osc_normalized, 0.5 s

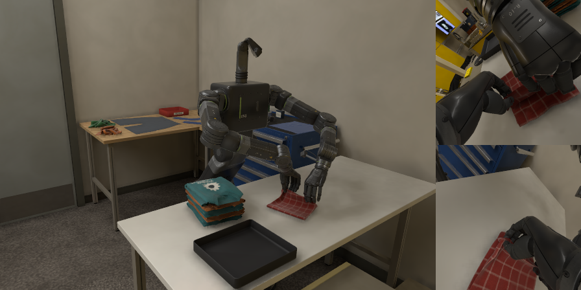R 395 -45 849, 1 -5 -100, -25 97 -5, 0, tips 16 47 121, 22 59 125, 4 59 124, -12 55 121, -28 57 110. L 510 -19 848, 1 -5 -100, -26 97 -5, 0, tips 16 -44 122, 20 -59 126, 4 -58 124, -13 -53 122, -28 -55 109. Base. Camera 1322 -1121 1482, -77 57 -29, 59 81 2

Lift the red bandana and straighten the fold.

[-0.013, -0.009, -0.020, 0.016, -0.008, 0.011, 1.00, -0.010, -0.053, 0.027, 0.003, 0.026, 0.008, 0.002, 0.012, 0.006, 0.000, 0.000, 0.000, 0.000, 0.013, 0.000, -0.026, -0.001, -0.016, 0.021, 0.005, 0.012, 0.88, -0.017, 0.175, 0.065, 0.005, -0.105, 0.032, 0.002, -0.036, 0.019, 0.000, -0.046, 0.000, 0.000, -0.039, 0.000, 0.000, 0.000, 0.000]
